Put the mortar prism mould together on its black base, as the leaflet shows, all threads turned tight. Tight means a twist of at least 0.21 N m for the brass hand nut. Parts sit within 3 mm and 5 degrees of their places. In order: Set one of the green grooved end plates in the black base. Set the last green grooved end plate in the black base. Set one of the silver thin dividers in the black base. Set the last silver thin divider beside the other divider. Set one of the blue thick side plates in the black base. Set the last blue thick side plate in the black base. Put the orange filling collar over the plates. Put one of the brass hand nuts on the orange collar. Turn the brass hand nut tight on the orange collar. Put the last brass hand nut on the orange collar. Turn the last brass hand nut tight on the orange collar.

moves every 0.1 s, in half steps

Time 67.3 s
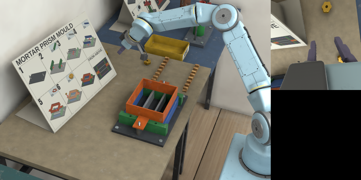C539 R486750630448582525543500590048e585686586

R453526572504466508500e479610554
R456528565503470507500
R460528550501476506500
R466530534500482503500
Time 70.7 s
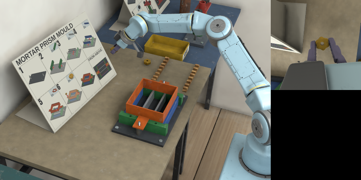C539 R481754634439578513521499598032e583704595

R565480429497494500500e581430496
R576478417498492499500e585426487
R583476411500492500500
R583480411500492500500
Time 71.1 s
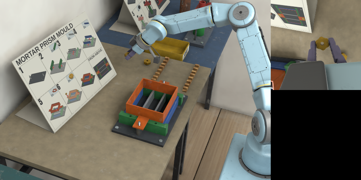C539 R498750616439578511516499599032e601687592

R583478411499490502500
R581478410497490500500
R582478409498492499500e575442457
R581480410500492500500e571446452
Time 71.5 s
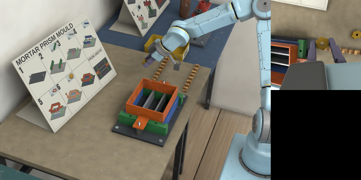C539 R516746596438578506510500599032e618672583

R577488415499492502500
R571496421499492502500
R555510441500492500500
R535518461
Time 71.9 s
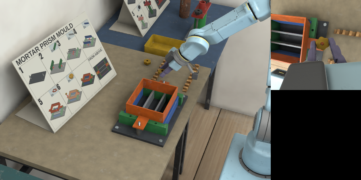C539 R530747581438578503505500600032e629663572

R516518482
R505514493
hold
R500502500
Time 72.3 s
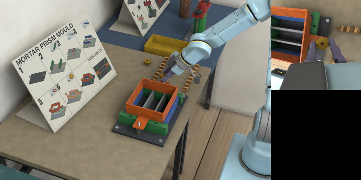C539 R531749579438578503505500600032e628661570

hold
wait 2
R500504500
R500508500
R500510500
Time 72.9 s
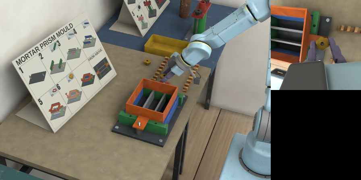C539 R531750579438578503505500600032e627661570

R502510501
R500510500
R500510500
R500510500
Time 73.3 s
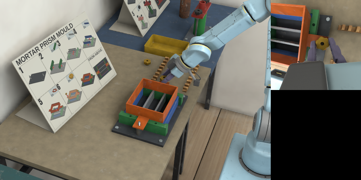C539 R531753579438578503505500600032e625660570

R500508500
hold
R500500500
hold
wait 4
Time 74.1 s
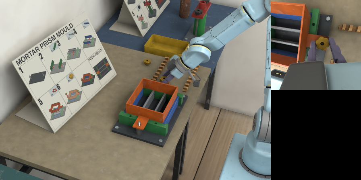C539 R531753579438578503505500600032e624660570

R500500500500500500510
R498500499
hold
hold
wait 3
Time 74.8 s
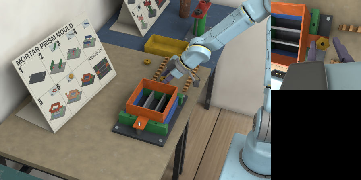C539 R531753579438578503505500600042e624660569

R504502498501482491500e531538542
R505502496503464482500
R508502499501458481500
R507500493501458481500
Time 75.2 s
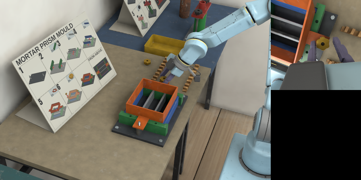C539 R532753578447584492483499599042e631672581

R510502497506452477500
R510504503512438472500
R511504505516430470500
R514504508524420470500
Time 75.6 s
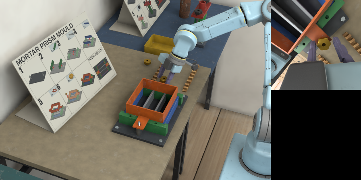C539 R535754579471594481443499582042e626679588

R515502510531412470500
R512502514537410475500
R509502519538408481500e455474478
R504500518526408491500e479492492
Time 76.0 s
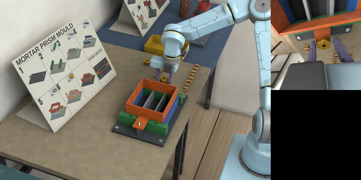C539 R537754582498600497404499527042e614674584

R500500517508408499500e498508506
R497500515502406501500e502516514
R491500513500414500479e500518514
R491500506500446500500
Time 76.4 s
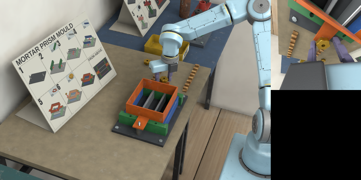C539 R537754585500600500409500459040e614677587

hold
R497500498
hold
hold
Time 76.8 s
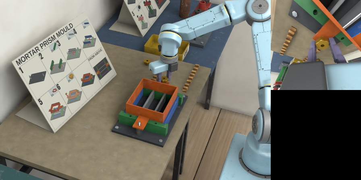C539 R536754585500600500412500452032e613678587

R500500493500544500500e487460466
R504500488500588500500e471422428
R502500484500604500500e454414409
R499500484501608498500e445424405
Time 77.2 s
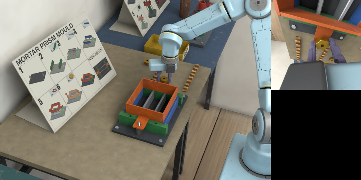C539 R537754583500600500400500502031e608665574

R496498485501610498500e451446424
R492498487501606498500
R488498489501604498500
R487498491500602500500
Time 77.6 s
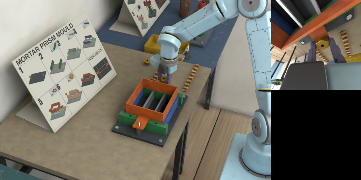C539 R536754580500600500427500568031e599657562

R485498494500604500500
R482498497500608500500
R481498499500608500500
R480498503501608498500e473500483
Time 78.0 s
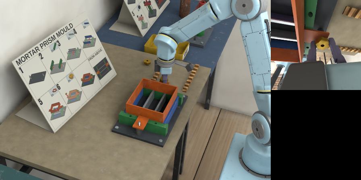C539 R533754579500600500499500600031e592655556

R483498507501608498500
R483498510502608501500
R485498514502608501500
R488498516503608500500
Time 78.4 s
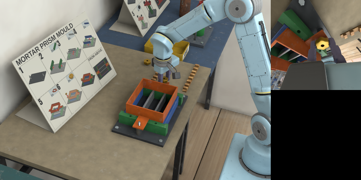C539 R530754580501600499579500561032e587655552

R490498517503610500500
R494498518503608500500e483502490
R498498520501606498500
R501498520501608498500
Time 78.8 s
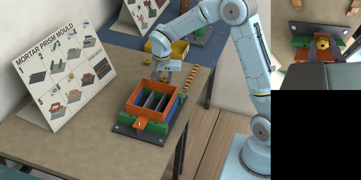C539 R529755583500600499598500482032e583655549

R504498518501608498500
R508498516501608498500
R510498514501610498500
R512498511501608498500
